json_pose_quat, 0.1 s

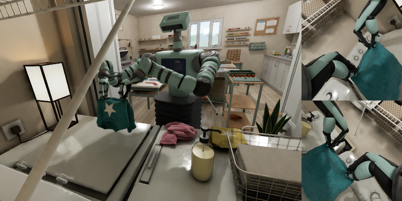R 588 -117 243, 29 24 -93, 74 56 38, 0, tips 13 33 105, 17 45 106, 4 47 105. L 558 -19 244, 37 -5 -93, -92 13 -38, 0, tips 11 -36 105, 19 -41 105, 3 -48 105. Base. Camera 1013 470 470, -76 -55 -35, -57 82 -6
{"right": {"position": [0.588, -0.117, 0.243], "rotation": [0.078, 0.437, 0.879, 0.176], "gripper": 0.000, "thumb": [0.013, 0.033, 0.105], "index": [0.017, 0.045, 0.106], "middle": [0.004, 0.047, 0.105]}, "left": {"position": [0.558, -0.019, 0.244], "rotation": [0.126, -0.642, 0.742, -0.144], "gripper": 0.000, "thumb": [0.011, -0.036, 0.105], "index": [0.019, -0.041, 0.105], "middle": [0.003, -0.048, 0.105]}, "base": [0.000, 0.000, 0.000]}

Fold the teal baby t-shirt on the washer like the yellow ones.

{"right": {"thumb": [0.015, 0.057, 0.094], "index": [0.016, 0.026, 0.098], "middle": [0.003, 0.040, 0.101]}, "left": {"thumb": [0.015, -0.059, 0.094], "index": [0.015, -0.025, 0.097], "middle": [0.004, -0.041, 0.101]}, "base": [-0.001, 0.000, 0.005]}
